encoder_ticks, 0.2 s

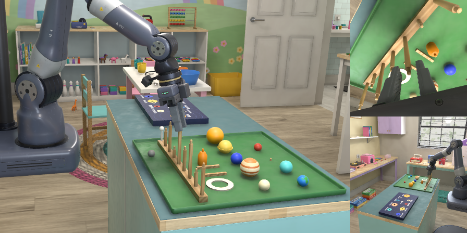R joints 33 24 96 0 45 0, 441 -250 138, 22 -14 -97, 55 83 0, 26. Torso joints 447. Base. Camera 104 -1400 523, 26 92 -29, 97 -26 3
2428,2322,3135,2051,2565,2050,26,447,0,0,2048

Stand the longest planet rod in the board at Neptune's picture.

2429,2340,3149,2052,2533,2048,26,447,0,0,2048
